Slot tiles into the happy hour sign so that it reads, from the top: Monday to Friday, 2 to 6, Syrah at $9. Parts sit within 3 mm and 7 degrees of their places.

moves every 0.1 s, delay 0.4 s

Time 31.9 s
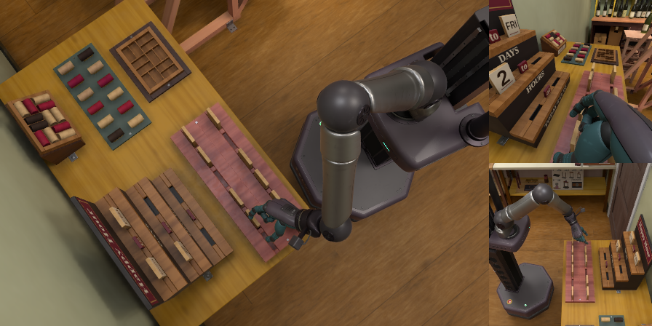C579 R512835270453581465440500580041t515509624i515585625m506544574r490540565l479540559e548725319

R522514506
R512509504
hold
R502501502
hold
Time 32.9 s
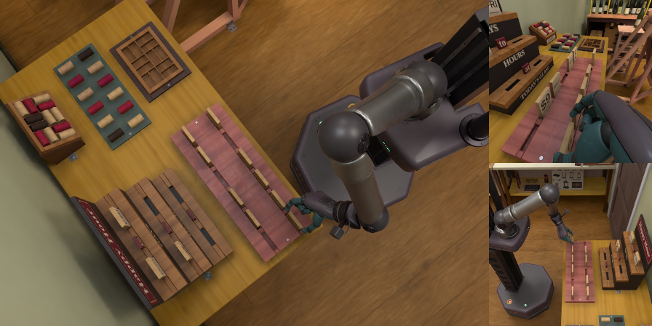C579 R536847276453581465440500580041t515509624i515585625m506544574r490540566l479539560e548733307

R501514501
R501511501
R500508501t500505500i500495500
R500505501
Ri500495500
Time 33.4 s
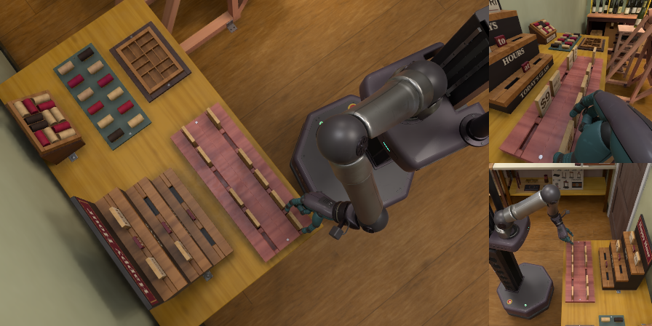C579 R536849276453581465440500580041t515509624i515585625m506544574r490540566l479539560e547736305

Rt500501500
Rt500508500i500491500m500500499r500500499l500500498
R500495502t501515498i501485498m500500497r500500497l501500497
R501488501t501518498i502483498
R500475501t501519497i502482497m500500497r500500497l501501497
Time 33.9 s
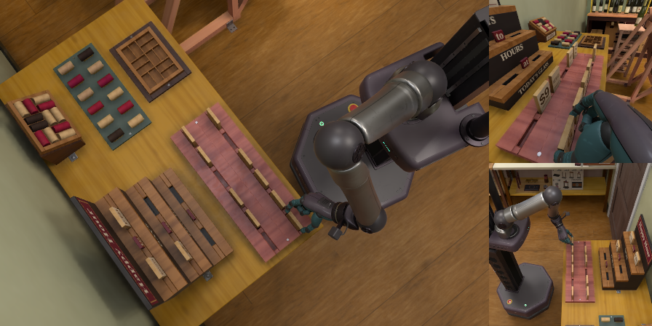C579 R536852275453581465440500580037t515511624i515582625m506544574r490540566l479539560e547738303

R499463501m500500497r500500497
R495450502i501482497m500500497l501500498
R489442503m500500497r500500497l500500498
R480437504e520451549
R472438505t501518498m500500497r500501497l500500498
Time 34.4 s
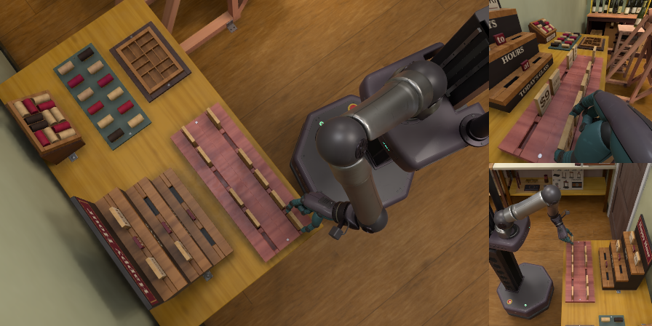C579 R536848275453581465440500580034t515513624i516580625m506544570r490540562l479539556e547735305

R462442506
R454448507m500500497r500501498l500501498
R446455508
R441461508
R437468509m500501499r499501499l500501499
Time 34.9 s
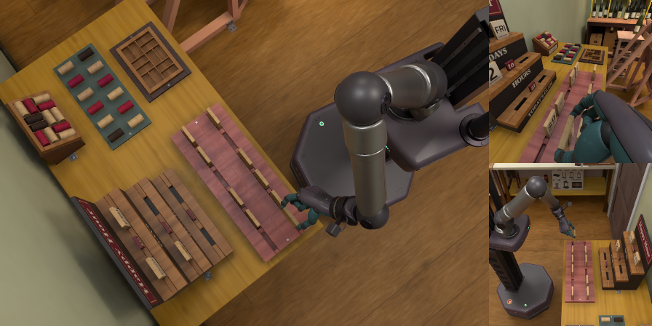C579 R529825276453581465440500580035t515513624i515580625m506544566r490541558l479540553e555717321

R434474509
R432480509
R431485510
R430490510
R430493510e475518509
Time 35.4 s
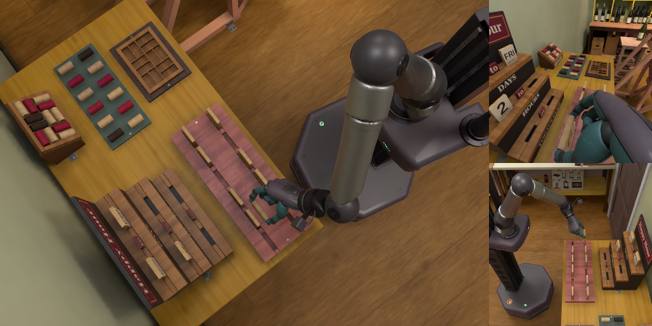C579 R507809279453581465440500580035t515512624i515580625m506545563r490542557l478541551e561707337

R430498509
R430501509
R430506508
R430509508
R432514507
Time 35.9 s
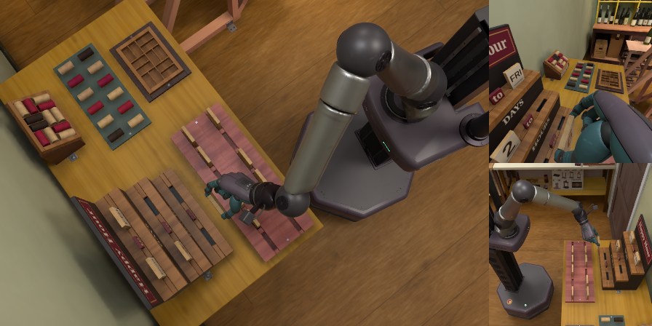C579 R479804282453581465440500580035t515512624i515580625m506545563r490542556l478541551e555710342

R436518506
R446522505
R457524502
R471522501
R483517499
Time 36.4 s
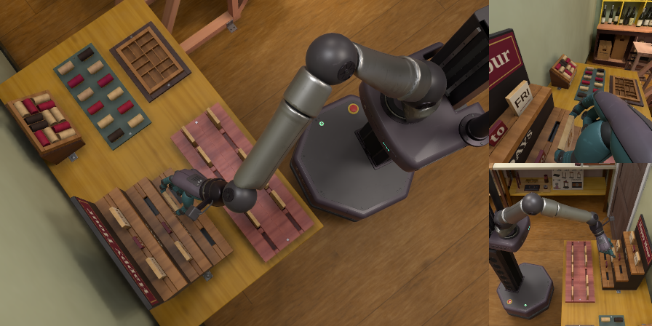C579 R450807285453581465440500580035t515512624i515580625m506545563r490542556l478541551e542722342

R492510499
R498505500
hold
hold
hold
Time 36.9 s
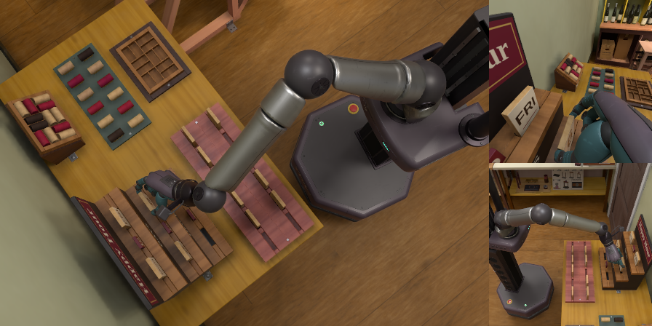C579 R435816286453581465440500580035t515512624i515580625m506545563r490542556l478541551e533735340

hold
hold
R501499500
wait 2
R501501500
R501504500
R501508500
R501511501
R501514501
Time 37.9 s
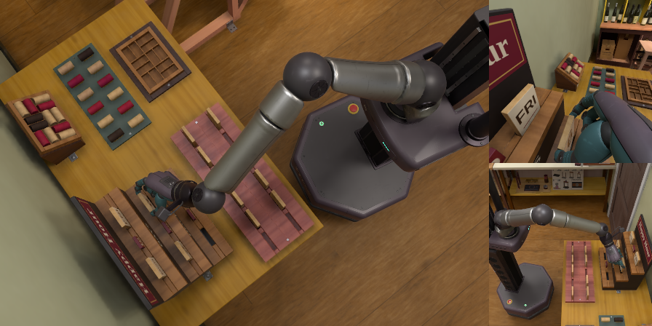C579 R435817285453581465440500580035t515512624i515580625m506545563r490542556l478541551e532736339

R501515501
R501513501
R501510501
R501506501
hold
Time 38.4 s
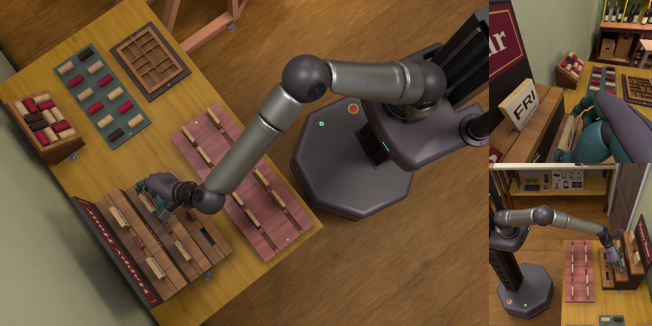C579 R435820285453581465440500580035t515512624i515580625m506545563r490542556l478541551e532738338

hold
Rt501514499i501486499r500501500
R501498501t500505500i500495500
R503495502t500499500i500501500r500499500
R507491505t500497500i500503500r500499500
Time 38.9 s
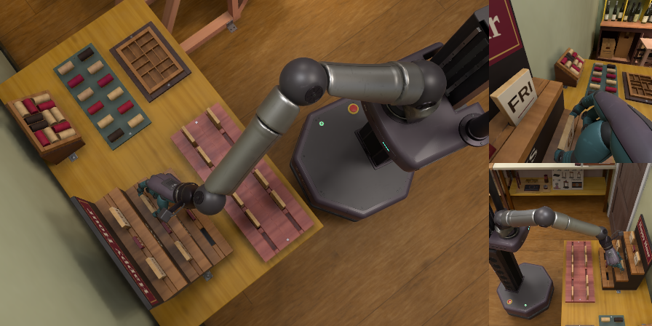C579 R435824285453581465440500580035t515512624i515580625m506545563r490542556l478541551e531740338

R516488509t500496500i500504500
R526488513
R541496516m500500501l500500501
R553505518m500499503r500499502
R562513519m500499506r500498503l500499503e518474512
R565516520501500499500t500501500m500499507r500499506l501498506
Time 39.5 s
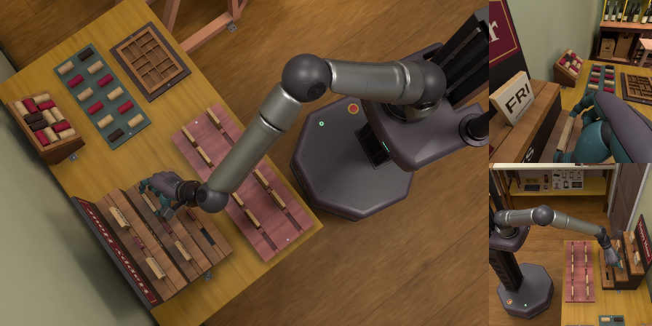C579 R438822287453581465440500580041t515509624i515584626m506545563r490542556l478541551e532737339

R567518519m500499507l500499504
R567519519m500500505r500500503l500500502
R567521518m500500503r500500502l500500502
R567522518r500500502
R566523517500499499500m500500501r500500502e504495499
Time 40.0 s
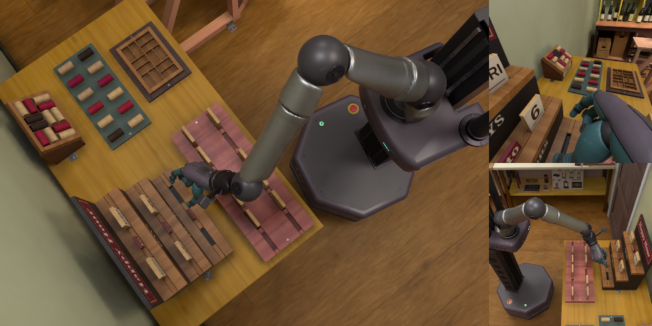C579 R459825294453581465440500580042t515508624i515585626m506544570r490540561l478540555e539726343

R566523517r500500502l501500502e500499498
R565524517r500500502e496504495
R562525516e492509491
R555524514e490514488
R546522512e488516488
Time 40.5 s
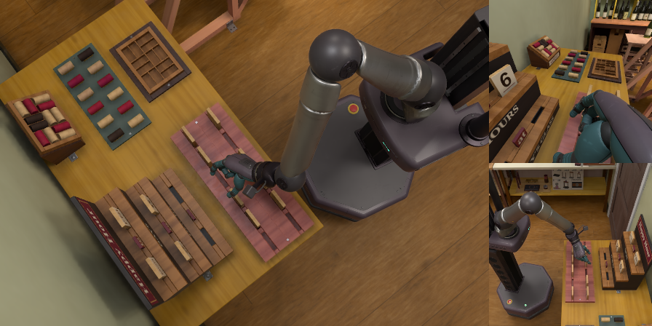C579 R486834300454581465440500580041t515508624i515585626m506543574r490540564l478540558e544721344

R533518509
R522514506l500499500
R511509503
R506504502
R502501501
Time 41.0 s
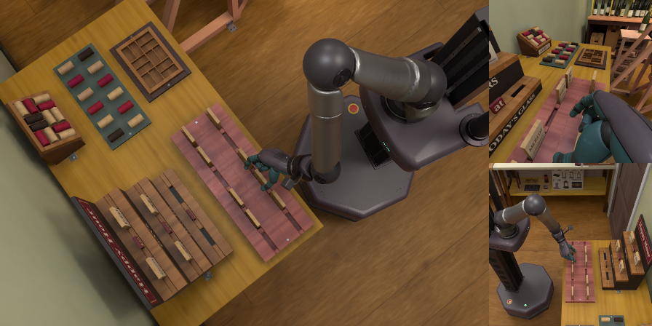C579 R509843306454582465439500580041t515508624i515585626m506543574r490540566l479540559e541724341

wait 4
R500504501501501500500
R500509502
R500514502
R501515502
R501512502
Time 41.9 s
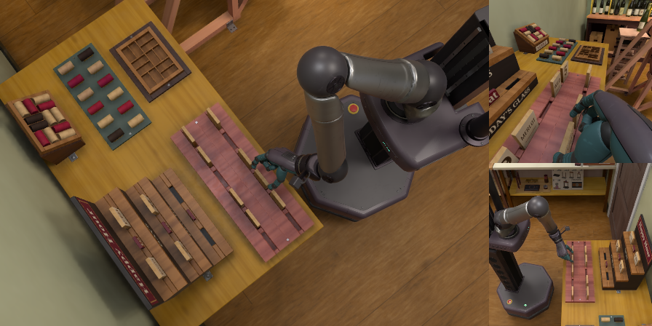C579 R513846307454582465439500580041t515508624i515585626m506543574r490540566l479539559e538727338

R501509501t500504500i500496500
R500505501
R500503500t500504500i500496500
Rt500499500i500500499
Rt500506500i500494500m500500499r500500499
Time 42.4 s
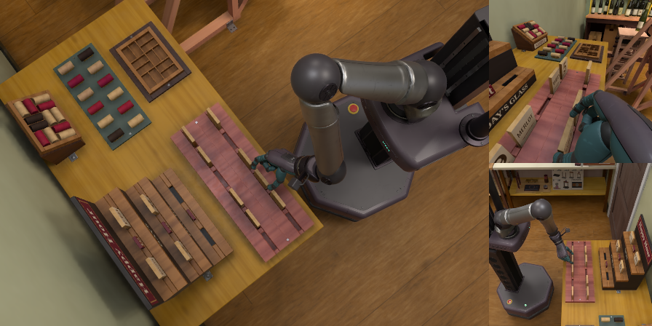C579 R513851307454582466440499580041t515508624i515585626m506543574r490540566l479539559e535732336

R501495501t500513499i501487499m500500497r500500497l501501498
R501488501t501518498i502483498
R500476499m500500497r500500497l501501497
R497466496t501519497i501482497m500500497r500500497
R489457486m500500497r500500497l500500498
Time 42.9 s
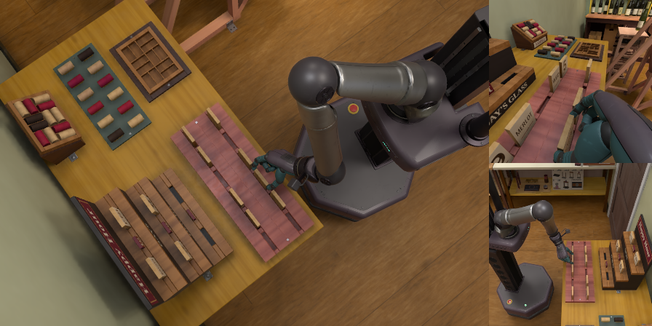C579 R512853307454582466440499580036t515511625i515581625m506544574r490540566l479539559e535734336

R481453476m500500497r500500497l500500498e530464512
R472455465m500500497r500500497l500500498e525473507
R466460458e516483501
R461469453m500500497r500501497l500501498e505495494
R458477450
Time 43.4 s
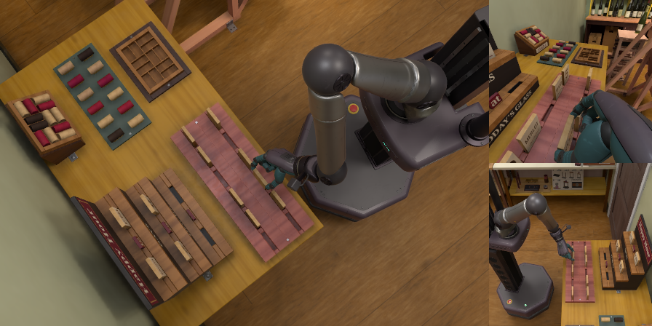C579 R511842305454582466440499580034t515513624i514580625m506544569r490540561l479540556e541725338

R455489450
R453498451t501518498m500501498r500501499l500501498
R453510454
R455519457
R461524465r499501499
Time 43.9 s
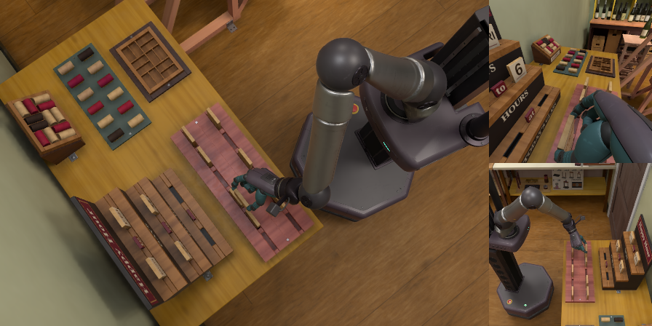C579 R496828287454582466440499580034t515513624i514580625m506544565r490541557l478541553e547718338

R468525473
R478521482
R486516489
R492509495
hold
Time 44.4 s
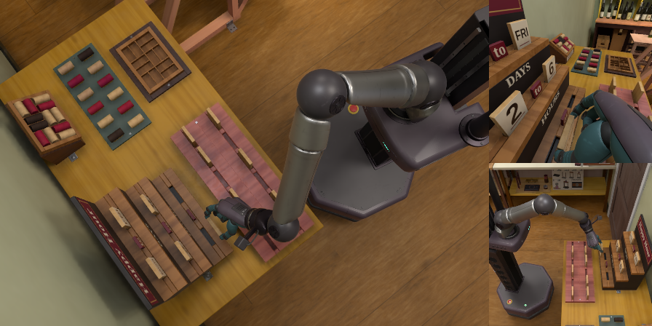C579 R478834269454582466440500580035t515512624i514580625m506545563r490542556l478542551e538731328

hold
hold
R501499501
hold
R501500501
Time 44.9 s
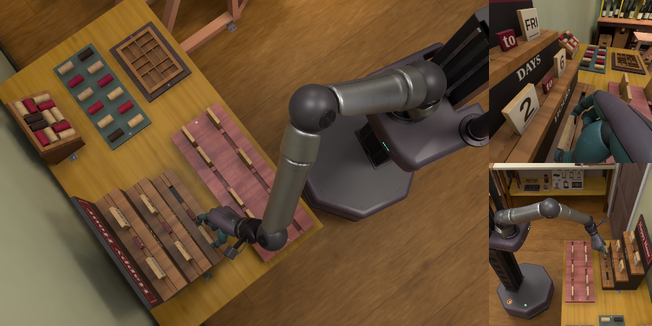C579 R472839265454582466440499580035t515512624i514580625m506545563r490542556l478542551e535739323

R501503501499500500500
R501506501
R501510501
R500513501
R500515501
R500514501
R501512501
R501509501
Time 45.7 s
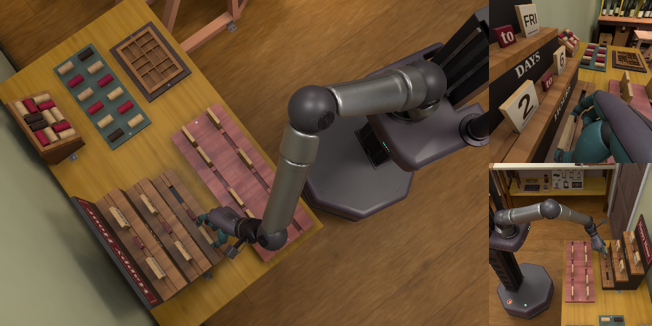C579 R472841265454582466440500580035t515512624i514580625m506545563r490542556l478542551e534740323

hold
hold
hold
Rt500510499i501491499
R501499502t499500500i500500501
